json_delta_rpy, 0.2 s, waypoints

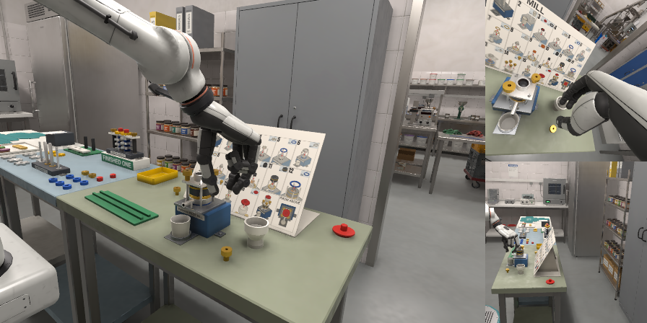R 469 -267 164, 1 1 -100, 95 -32 1, 30, tips 22 41 177, 34 92 178, 9 92 178, -14 57 94, -30 55 85. Base. Camera 3 -631 371, 80 55 -25, 57 -82 5

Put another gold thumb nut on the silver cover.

{"arm": {"position": {"x": -18.8, "y": -22.4, "z": -40.3}, "rotation": {"roll": -0.7, "pitch": 0.0, "yaw": -6.4}, "thumb": {"thumb_x": 0.2, "thumb_y": -0.1, "thumb_z": 0.0}, "index": {"index_x": 0.2, "index_y": 0.4, "index_z": -0.5}, "middle": {"middle_x": 0.1, "middle_y": 0.1, "middle_z": 0.2}, "ring": {"ring_x": -0.1, "ring_y": 0.1, "ring_z": -0.8}, "little": {"little_x": 0.3, "little_y": 0.0, "little_z": 0.1}}, "base": {"forward": -0.1, "left": 0.0, "turn_left": 0.0}}
